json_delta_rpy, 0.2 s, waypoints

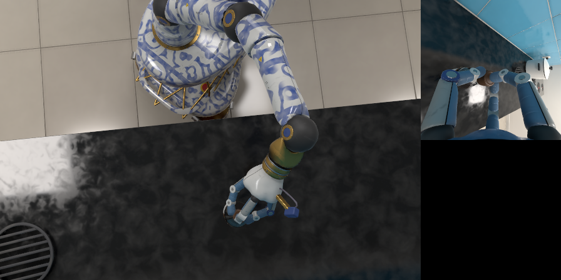R 407 519 240, 81 10 -58, 37 -85 38, 16, tips 0 -19 144, 3 4 138, -15 17 146. Camera 406 438 1293, -9 -8 -99, -63 77 -1

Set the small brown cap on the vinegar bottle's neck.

{"arm": {"position": {"x": 0.4, "y": 0.5, "z": -2.6}, "rotation": {"roll": -0.2, "pitch": 0.2, "yaw": 0.0}, "grip": 0.13, "thumb": {"thumb_x": 0.0, "thumb_y": -17.0, "thumb_z": -1.0}, "index": {"index_x": 10.0, "index_y": 6.0, "index_z": 1.0}, "middle": {"middle_x": -11.0, "middle_y": 6.0, "middle_z": -1.0}}}
